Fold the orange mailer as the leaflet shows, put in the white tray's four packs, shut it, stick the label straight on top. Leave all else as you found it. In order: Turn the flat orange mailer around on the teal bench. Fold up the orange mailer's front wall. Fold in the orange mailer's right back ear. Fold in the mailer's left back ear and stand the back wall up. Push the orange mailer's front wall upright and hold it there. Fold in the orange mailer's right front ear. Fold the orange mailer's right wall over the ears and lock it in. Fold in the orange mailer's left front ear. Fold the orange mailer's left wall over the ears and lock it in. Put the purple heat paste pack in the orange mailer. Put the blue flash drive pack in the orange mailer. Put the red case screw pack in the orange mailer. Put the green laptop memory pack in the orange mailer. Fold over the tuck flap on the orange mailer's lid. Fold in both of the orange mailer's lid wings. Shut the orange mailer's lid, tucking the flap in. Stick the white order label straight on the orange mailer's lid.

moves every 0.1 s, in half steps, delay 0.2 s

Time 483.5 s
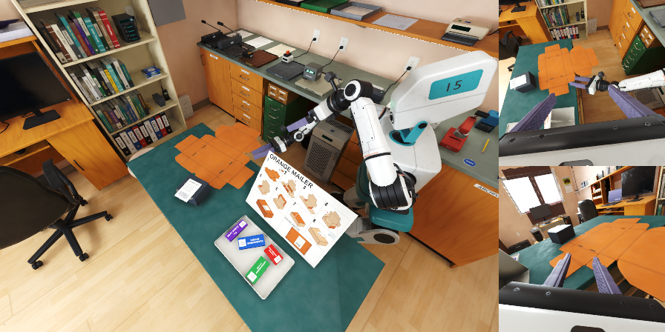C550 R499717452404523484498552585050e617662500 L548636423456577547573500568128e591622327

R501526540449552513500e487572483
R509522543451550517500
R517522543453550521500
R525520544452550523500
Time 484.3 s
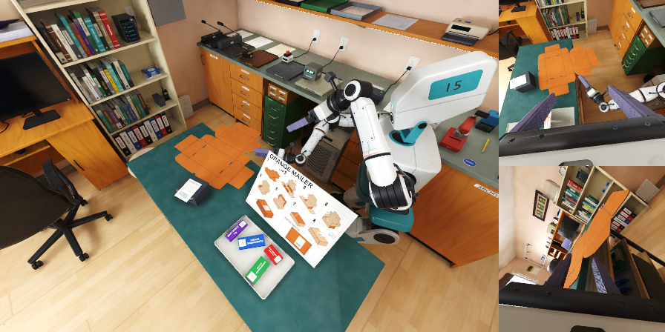C550 R506727469410506542516596522050e615694491 L548636423456577547573500568128e591622328

R536512524476530525500
R529510518483522517500
R517504511491512509500
hold
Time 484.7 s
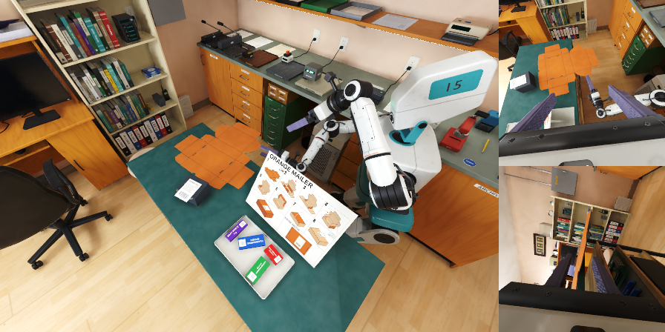C550 R514730475421500561501600501050e615701485 L548636423456577547573500568128e591622328

hold
hold
R491500507
R481500517
R472500524
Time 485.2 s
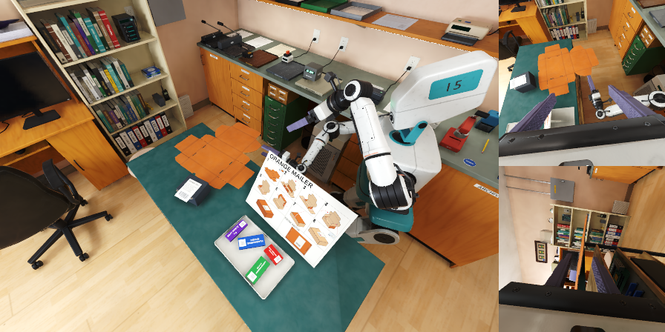C550 R514730476422500563500600500050e615701484 L548636423456577547573500568128e591622328

R466502528500500500493
R462502532
R464500530500498500490
R472500522
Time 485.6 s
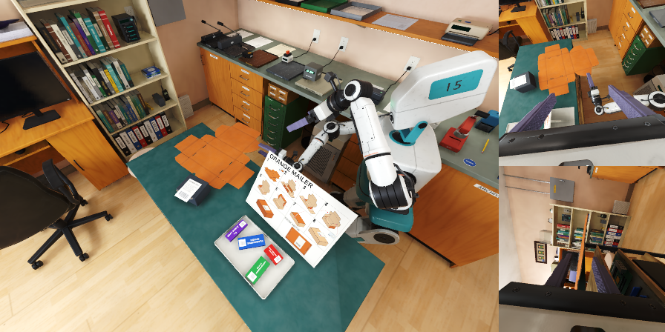C550 R508730481422500563500600500050e615701482 L548636423456577547573500568128e591622327

R481500515
R490500505
hold
hold
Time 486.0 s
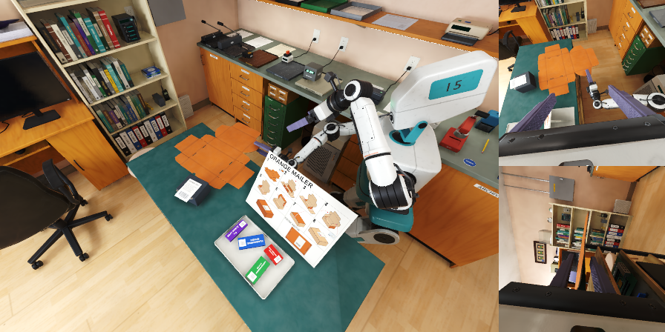C550 R503730486422500562500600500040e615701481 L548636423456577547573500568128e591622327

R500500500500500500460
hold
hold
hold
hold
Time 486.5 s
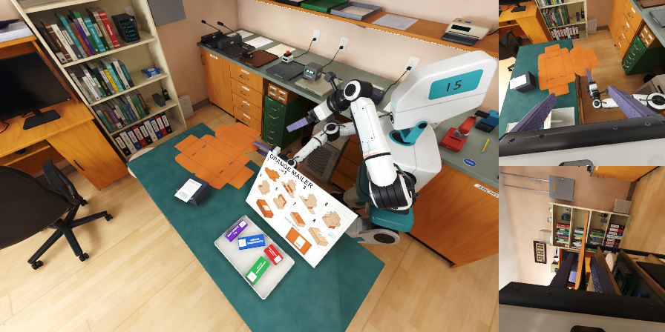C550 R503730486422500562500600500028e615701480 L548636423456577547573500568128e591622328

hold
hold
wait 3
R500488500
R500472500
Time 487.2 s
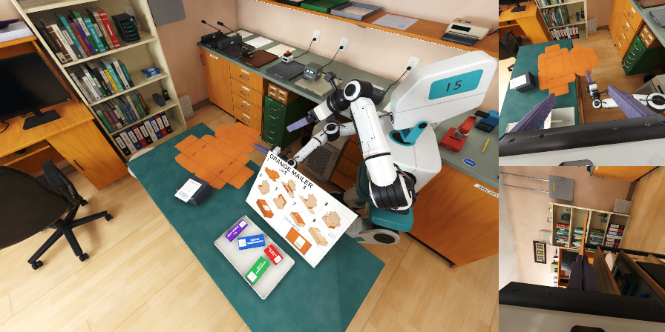C550 R503730486422500562500600500002e615701480 L548636423456577547573500568128e591622328

R500448500
R502428502e490454527
R504418504
R510418507
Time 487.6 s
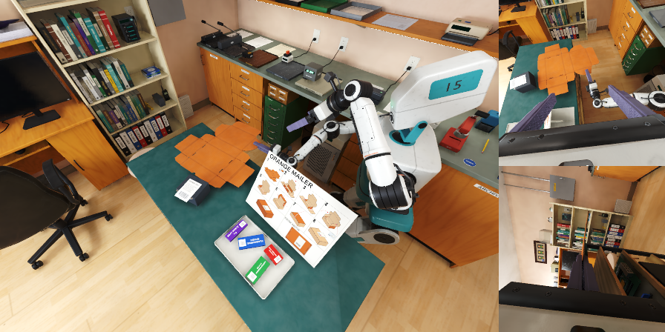C550 R503722486422500562500600500002e613695485 L548636423456577547573500568128e591622328

R521424511
R531428518
R542436525
R550444529500500502500
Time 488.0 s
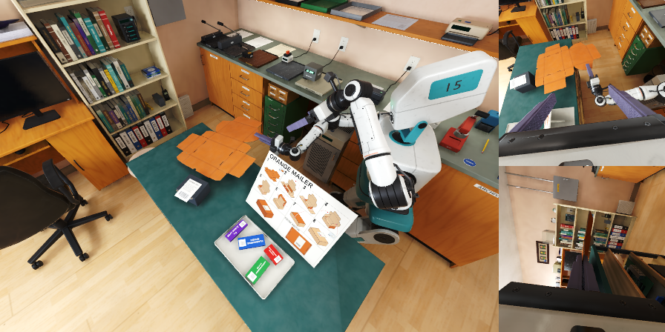C550 R506705487422501562501600500002e615686495 L548636423456577547573499568128e591622327

R554448532
R556450534500500502500e530466558
R556452532
R558452534500500502500
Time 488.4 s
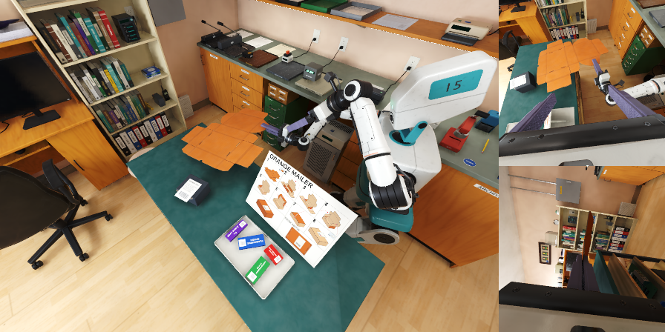C550 R517693493421501561501600500002e621679509 L548636423456577547573499568128e591622327

R558452534
R556454534500500502500
R548458529
R540464525
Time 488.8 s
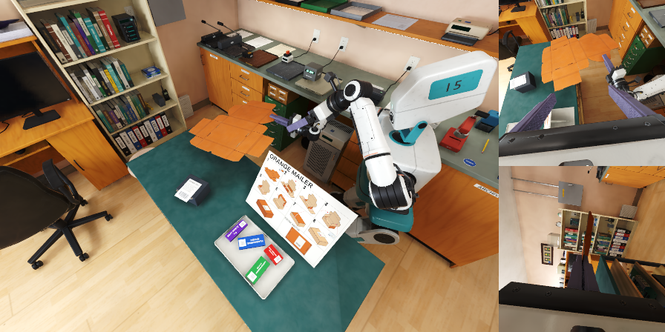C550 R531681501420501560501600500002e630673521 L548636423456577547573499568128e591622328

R531474518e523480520
R519482511e515486513
R510492505500500502500
R502498502
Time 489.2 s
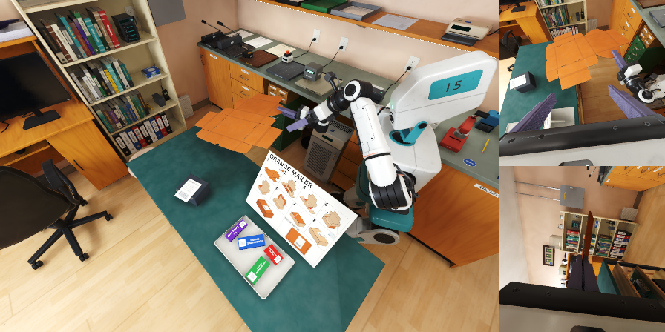C550 R538676505420501560501600500002e635669526 L548636423456577547573499568128e591622328

hold
hold
B500500499
B500500491
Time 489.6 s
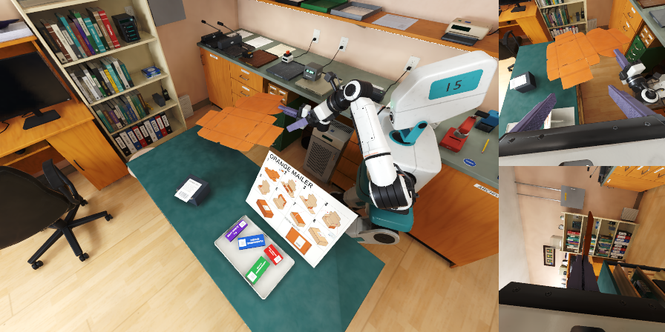C550 R539675506420501560501600500002e636669526 L548636423456577547573500568128e591622328

B501500477
R502500502500500502500 L502500502 B501500461
R502500504 L502500504 B502500448
B502500438
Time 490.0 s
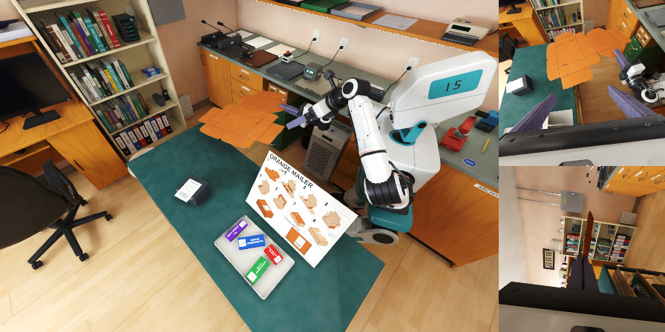C550 R545675514424500565500600500002e643669529 L549636431460577550577499563128e586622333

R502500502 L500500502 B503500432
L500500502 B503500430
B502500433
B502500441
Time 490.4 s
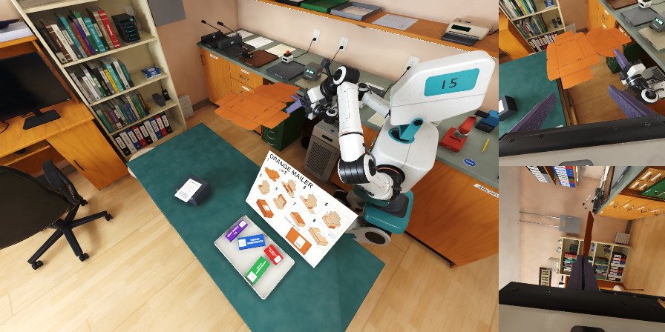C550 R568675539439500579500600500002e667670533 L555636457470577557588500547128e572622353

B502500452
R498498498 L498500498 B501500465
L498500498 B500500481
B501500495
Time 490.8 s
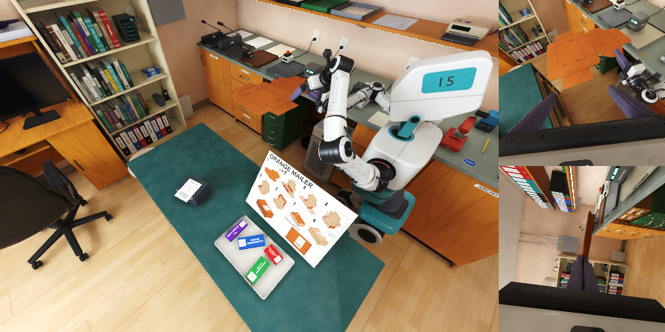C550 R588675554451500587500600500002e686670533 L563636475479577561594500533128e564622370

R496498496 L498500496 B505500501
B511500501
B517500499
B522500499
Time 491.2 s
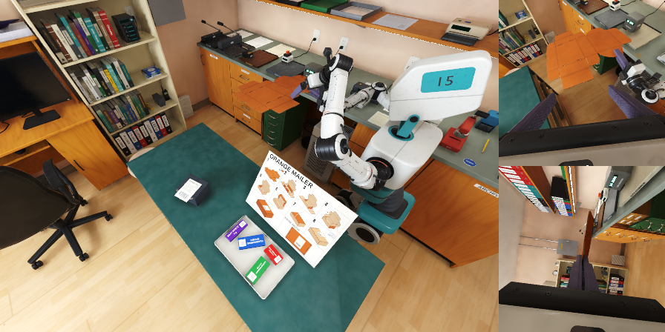C550 R588675555452500588500600500002e685670534 L562636476480576561595500532128e562622372

R500500502 B526499499
B531499499
B537500499
B542501499
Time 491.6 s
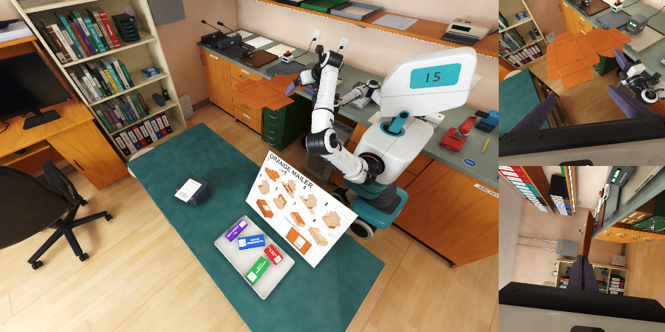C550 R581675564452500588500600500002e678670543 L555636485480576561595500532128e555622380

B546500498
B550500498
B554500498
B557500499
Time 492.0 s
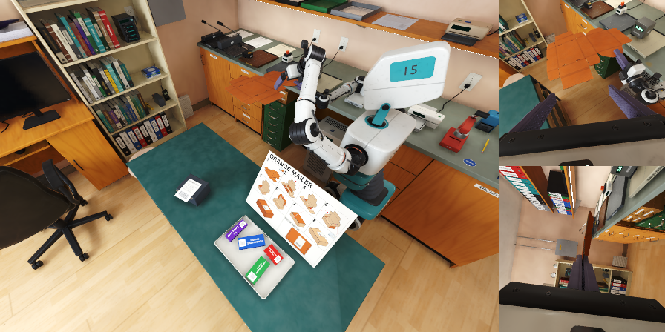C550 R568675579453500588500600500002e665670557 L542636500480577561595500531128e541622396

B561500499
B564500498
B566500498
B568500498
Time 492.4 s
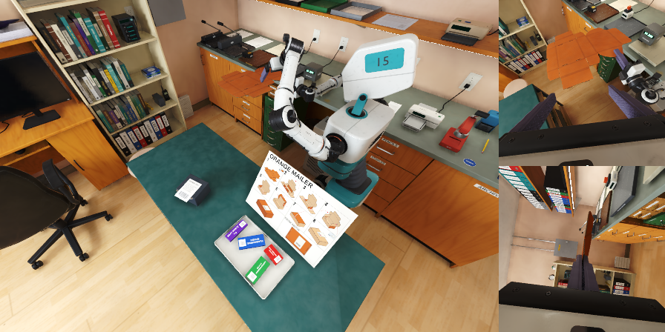C550 R551675599453500588500600500002e648670577 L525636520480577561595500531128e523622416

B571499498
B572499498
B573500498
B574500497
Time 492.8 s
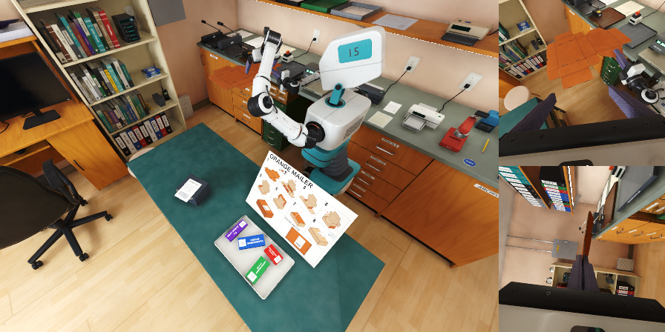C550 R529675626454500589500600500002e628670600 L502636547481577561595500530128e503622439

B574500497
B574500498
B573500498
B572500498
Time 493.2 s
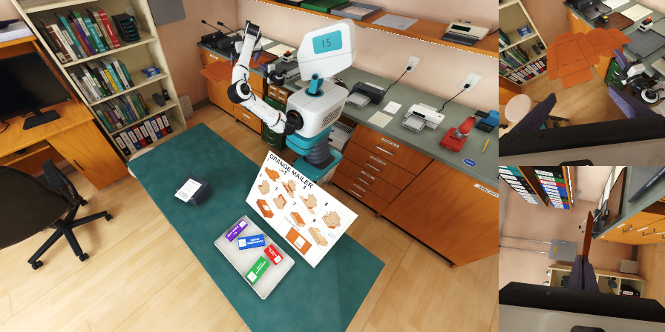C550 R511675647454500589500600500002e608670624 L484636569481577562596500529128e481622464

B571500498
B569500498
B567500498
B564500498
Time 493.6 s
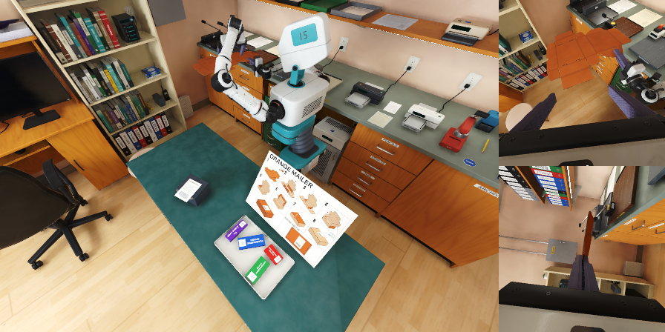C550 R489675674455500589500600500002e588670647 L461636596482577562596500529128e460622489

B561500498
B558500498
B555500499
B551500499
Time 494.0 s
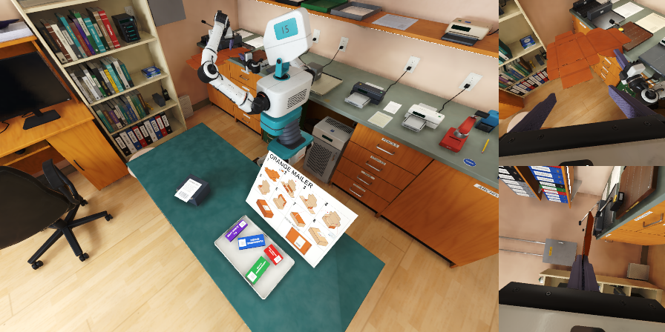C550 R475675692456500590500600500002e571670667 L447636614482577562596500528128e442622510

B546500499
B542500499
B538500499
B533500499
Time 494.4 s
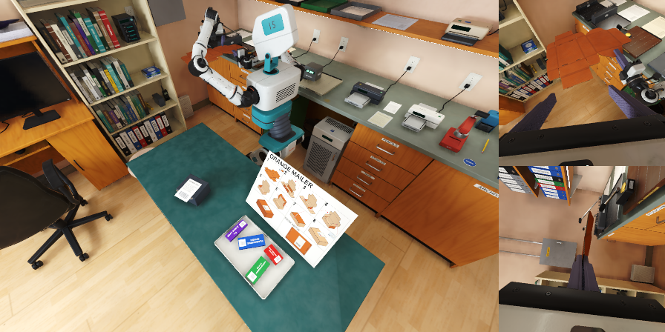C550 R461675710456500590500600500002e558670683 L432636632482577562596500528128e429622526

B527500499
B522500499
B517500499
B512500500
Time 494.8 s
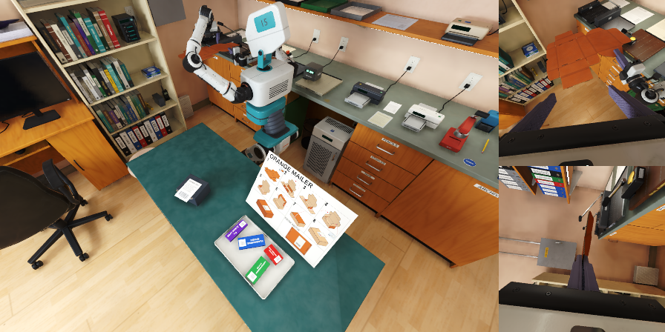C550 R454675718456500590500600500002e550670693 L425636640483577562596500528128e421622536

B506500500
B502500501
B500500506
B500500512
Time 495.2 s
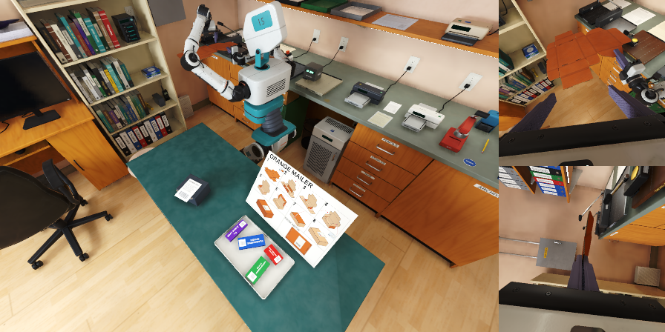C550 R452675721456500590500600500002e548670695 L423636643483577562596500528128e419622538

B501500519
B502500526
R498500500 L498500498 B503500532
B503500538
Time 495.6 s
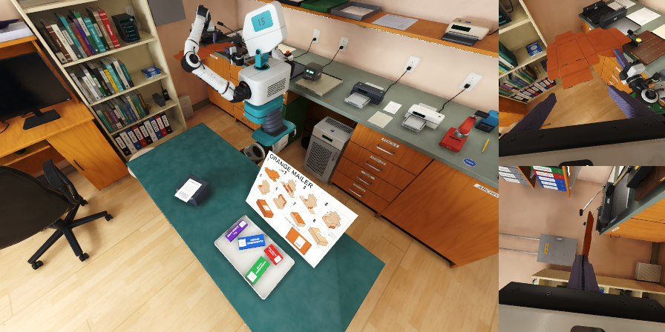C550 R444675716451500587500600500002e541670696 L420636637479577561594500533128e420622533

B503500543
R500498498 B503500549
B504500554
R498498498 B504500560
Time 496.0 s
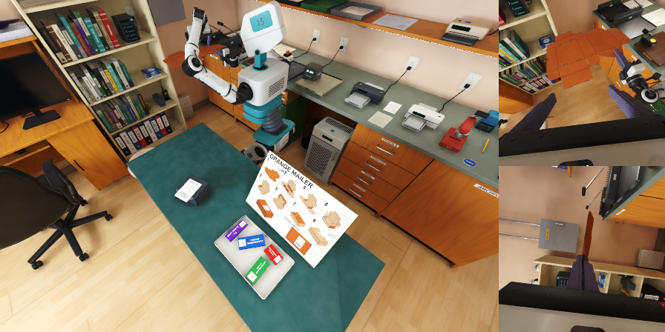C550 R425675705440500580500600500002e524670698 L411636623471577558589500545128e425622520

B504500564
B504500568
L500498498 B505500571
B505500575
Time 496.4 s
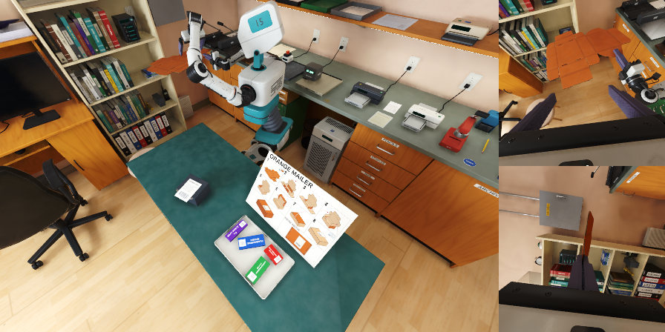C550 R400675684426500567500600500002e498670695 L402636601461577551579499561128e436622502

R500500498500498502500 B505501578
B506501580
B506500582
B505500584
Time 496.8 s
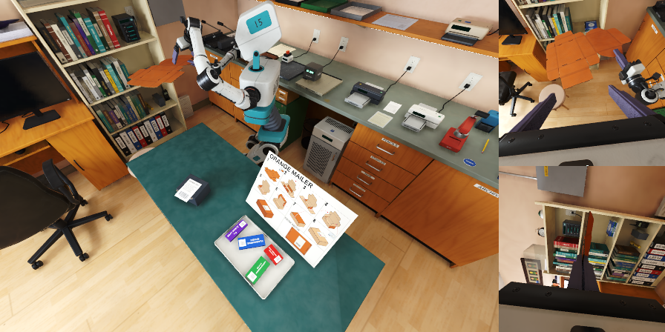C550 R376675652412500548500600500002e469670687 L397636572450576541563499578128e453622483

L502500500 B505501584
R500498498 B506501584
B506500584
B506500584
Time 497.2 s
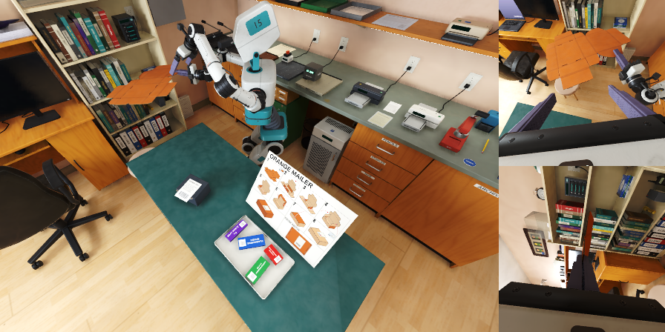C550 R359675612403500524500600500002e440670669 L400636540441576527541499591128e476622469

R502498502500500502500 B505500582
B505501581
B505501578
B505500576
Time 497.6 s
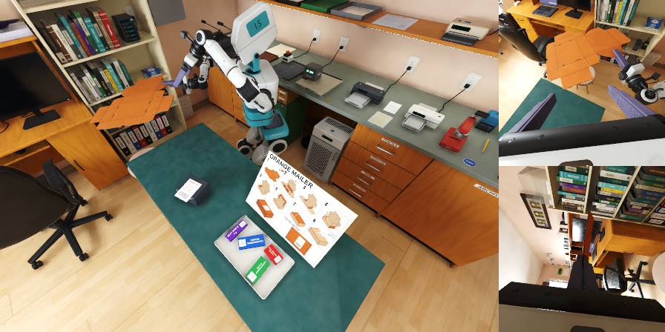C550 R352675570400500499500600500002e417670645 L410636510437577511517499599128e502622460

B505500572
B505500569
B504500565
B504500560
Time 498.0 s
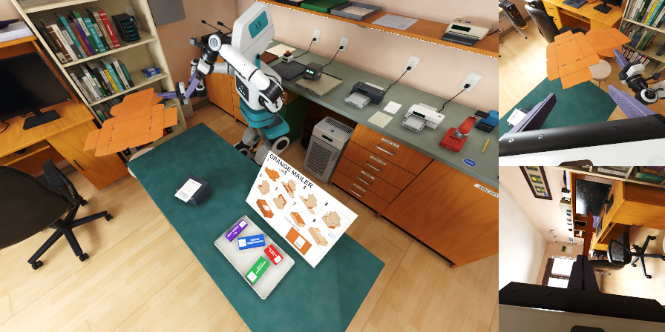C550 R355675532403500477500600500002e402670620 L425636487436576497495499600128e526622459

L500500502 B504500555
B504500550
R500500502 B503500545
B502501539
